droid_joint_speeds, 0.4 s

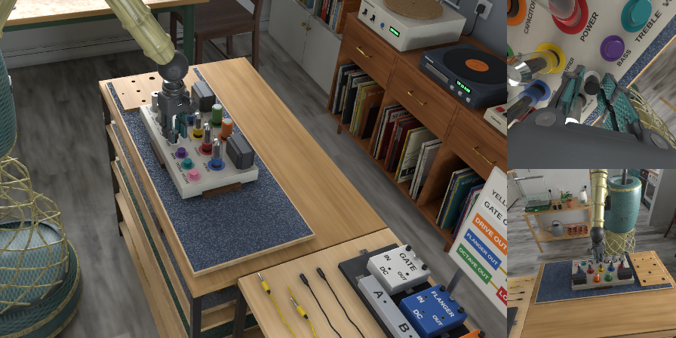R joints 151 0 -7 120 7 -31 59, 632 -279 104, 1 0 -100, -95 -33 0, 33. Torso joints 598. Base. Camera 305 -1494 1096, 33 67 -67, 92 -38 8

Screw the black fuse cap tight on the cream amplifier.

[0.02, 0.37, 0.25, 0.00, -0.84, -0.03, -1.23, 0.71, -0.002, 0.000, 0.000, 0.000]
